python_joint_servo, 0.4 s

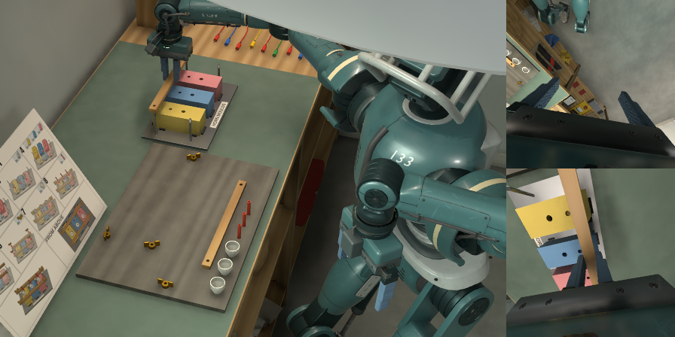R joints 86 92 -89 60 -89 88 -82, 304 -715 108, 0 0 -100, 77 -64 0, 19. L joints -10 129 39 116 -45 92 -136, 323 263 345, 0 0 -100, 0 100 0, 110. Torso joints 403. Base. Camera 879 947 1336, -34 -67 -66, -91 42 4
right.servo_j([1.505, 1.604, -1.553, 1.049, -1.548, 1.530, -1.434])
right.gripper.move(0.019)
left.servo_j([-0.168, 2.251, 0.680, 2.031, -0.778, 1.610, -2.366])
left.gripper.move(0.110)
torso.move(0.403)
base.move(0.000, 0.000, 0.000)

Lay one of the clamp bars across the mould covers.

right.servo_j([1.502, 1.605, -1.556, 1.056, -1.545, 1.525, -1.428])
right.gripper.move(0.000)
